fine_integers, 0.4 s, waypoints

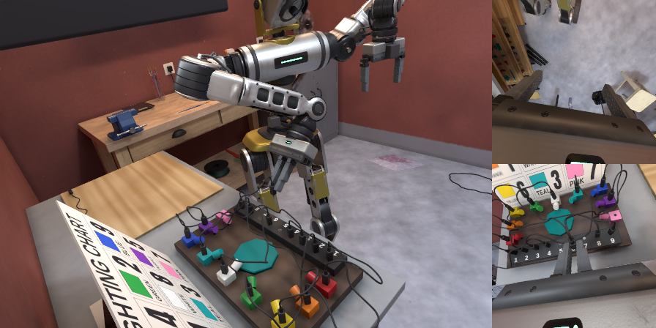R 407 -226 131, 24 -66 -71, -94 -34 0, 11. L 262 219 260, 0 0 -100, 0 100 0, 110. Base. Camera 974 -459 524, -85 25 -47, 35 92 -15
40740,-22610,13121,20897,-14735,8660,1076,26185,21894,25994,2,31416,13,11000,0,0,0

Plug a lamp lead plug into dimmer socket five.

41434,-21624,12454,20960,-14704,8658,0,26170,21881,26015,0,31417,0,11000,1,1,2
